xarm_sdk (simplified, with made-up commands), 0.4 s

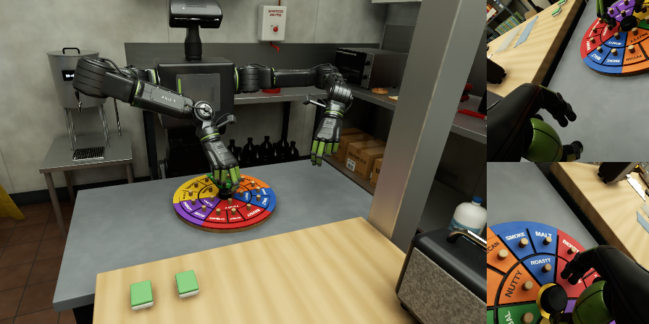R 455 -4 58, 1 -2 -100, 94 35 1, 45, tips 15 15 124, 24 76 126, 6 76 125, -10 40 65, -22 39 58. L 462 308 104, 4 -4 -100, -70 71 -5, 28, tips 15 -26 124, 23 -68 125, 6 -68 125, -10 -40 66, -21 -39 59. Base. Camera 1225 -246 522, -84 32 -43, 34 94 3
right.set_servo_cartesian([455.2, -3.7, 57.9, 179.6, 1.2, 110.2])
right.set_gripper_position(402)
right.move_thumb(15.4, 15.4, 124.5)
right.move_index(23.9, 76.0, 125.7)
right.move_middle(6.3, 75.7, 125.5)
right.move_ring(-9.6, 39.9, 64.9)
right.move_little(-21.8, 39.2, 58.3)
left.set_servo_cartesian([461.6, 308.3, 104.4, -176.9, -0.1, -135.7])
left.set_gripper_position(245)
left.move_thumb(14.9, -25.6, 124.1)
left.move_index(23.3, -68.4, 125.4)
left.move_middle(6.1, -68.2, 125.5)
left.move_ring(-10.0, -39.9, 66.0)
left.move_little(-21.4, -38.8, 59.3)
base.move(0.0, 0.0, 0.0)

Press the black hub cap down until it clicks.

right.set_servo_cartesian([456.4, -48.9, 71.6, 179.5, 0.8, 110.3])
right.set_gripper_position(388)
right.move_thumb(15.3, 17.3, 124.4)
right.move_index(23.9, 76.6, 125.6)
right.move_middle(6.2, 76.4, 125.5)
right.move_ring(-9.6, 40.0, 65.2)
right.move_little(-21.2, 39.2, 59.4)
left.set_servo_cartesian([461.4, 308.2, 104.6, -176.9, -0.1, -135.7])
left.set_gripper_position(248)
left.move_thumb(14.8, -25.8, 124.1)
left.move_middle(6.1, -68.1, 125.5)
left.move_ring(-10.0, -39.8, 65.9)
left.move_little(-21.1, -38.8, 59.3)
base.move(0.0, -0.1, 0.0)
